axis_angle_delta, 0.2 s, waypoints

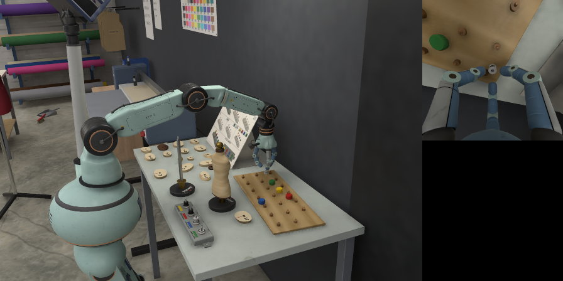R 688 29 51, -1 0 -100, 25 97 -1, 31, tips 0 -23 146, 21 12 146, -20 12 147. Base. Camera -75 -1384 782, 32 88 -35, 93 -35 -5

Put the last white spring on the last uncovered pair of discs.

position: 0.0 0.0 -1.5; rotation: 0.00 0.04 1.00 0.4; gripper: 3.1; thumb: 0.0 0.1 0.0; index: 0.0 0.0 0.0; middle: 0.0 0.0 0.0
base: 0.0 0.0 0.0
